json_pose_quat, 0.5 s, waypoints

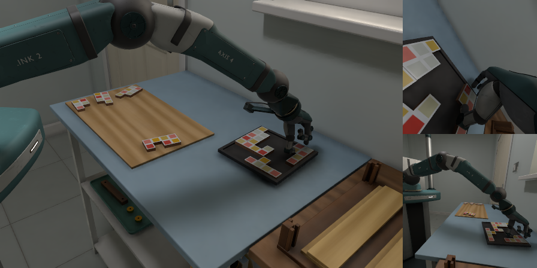R 746 336 23, 19 -19 -96, 70 71 0, 32, tips 17 16 108, 15 80 110, 7 45 63. Base. Camera 505 -426 518, -3 86 -52, 100 5 2
{"arm": {"position": [0.746, 0.336, 0.023], "rotation": [0.125, 0.375, 0.917, -0.050], "gripper": 0.032, "thumb": [0.017, 0.016, 0.108], "index": [0.015, 0.080, 0.110], "middle": [0.007, 0.045, 0.063]}, "base": [0.000, 0.000, 0.000]}

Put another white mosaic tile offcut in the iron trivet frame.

{"arm": {"position": [0.746, 0.336, 0.032], "rotation": [0.124, 0.375, 0.917, -0.050], "gripper": 0.031, "thumb": [0.016, 0.015, 0.108], "index": [0.015, 0.080, 0.109], "middle": [0.007, 0.043, 0.073]}}
